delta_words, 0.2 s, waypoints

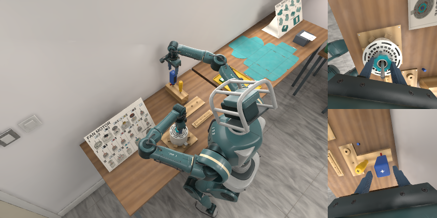R 20 1126 1125, -1 100 0, -65 0 76, 58. L 45 1223 705, 0 100 0, -30 0 95, 44. Base. Camera 2147, -3 82 58, 100 4 0

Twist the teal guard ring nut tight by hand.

R right 0 L right 1 down 1 away 1 cw 29 close 3 B500500500
